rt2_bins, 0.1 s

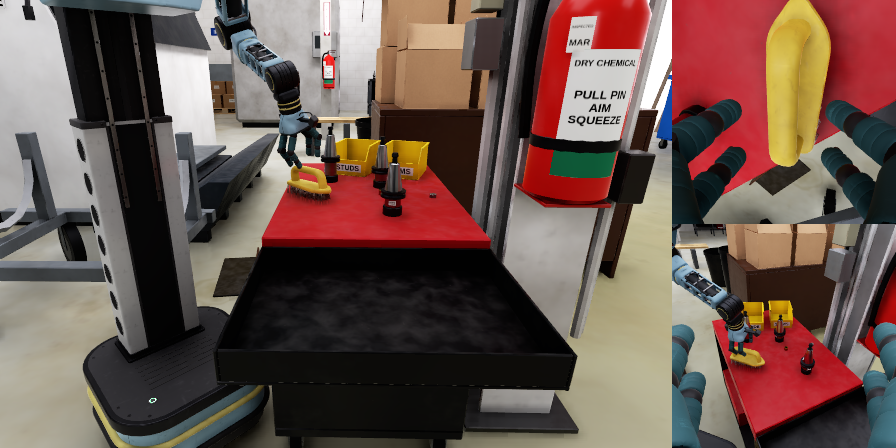R 446 -70 1200, -28 94 -18, 95 30 7, 112, tips 19 -66 131, 19 66 131, -19 66 131, -19 -66 131. L 153 373 793, -2 30 -95, 3 -95 -30, 53, tips 19 34 131, 19 -35 131, -19 -35 131, -19 35 131. Camera 1035 -347 1022, -68 65 -35, 69 72 0

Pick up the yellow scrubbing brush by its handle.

0 128 128 128 128 128 128 0 128 128 128 128 128 128 128 128 128 128 128 128 128 130 123 128 128 128 154 128 127 128 128 128 128 128 128 128 128 128 128
